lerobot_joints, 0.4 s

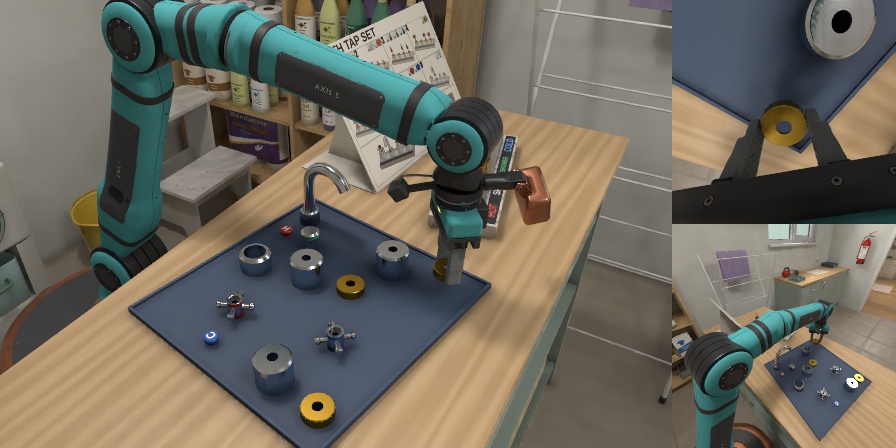R joints 28 15 86 0 79 -35, 721 -351 61, 0 0 -100, -12 99 0, 44. Base. Camera 567 -1078 652, -2 82 -58, 100 2 -1
{"j1.pos": 28.0, "j2.pos": 15.0, "j3.pos": 86.4, "j4.pos": 0.2, "j5.pos": 78.6, "j6.pos": -34.8, "grip.pos": 40, "forward.pos": 0.0, "left.pos": 0.0, "turn_left.pos": 0.0}

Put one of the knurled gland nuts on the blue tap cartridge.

{"j1.pos": 21.0, "j2.pos": 13.5, "j3.pos": 80.8, "j4.pos": 0.1, "j5.pos": 85.7, "j6.pos": -47.9, "grip.pos": 31, "forward.pos": 0.0, "left.pos": 0.0, "turn_left.pos": 0.0}
